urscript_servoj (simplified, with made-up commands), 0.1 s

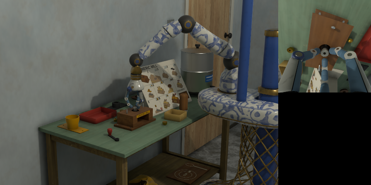R joints -43 47 2 84 -3 48 61, 451 377 103, 2 1 -100, 97 -25 2, 29, tips 0 -22 146, 20 12 146, -19 11 146. Torso joints 528. Base. Camera -836 2074 750, 58 -77 -26, -80 -60 0
servoj([-0.7435, 0.8199, 0.0414, 1.4727, -0.0513, 0.8324, 1.0605])
rq_move(204)
set_thumb([0.000, -0.022, 0.146])
set_index([0.020, 0.012, 0.146])
set_middle([-0.019, 0.011, 0.146])
set_torso([0.528])
set_base([0.000, 0.000, 0.0000])

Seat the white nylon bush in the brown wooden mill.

servoj([-0.7461, 0.8205, 0.0386, 1.4465, -0.0495, 0.8729, 1.0677])
rq_move(218)
set_thumb([0.000, -0.018, 0.147])
set_index([0.016, 0.010, 0.146])
set_middle([-0.016, 0.009, 0.147])
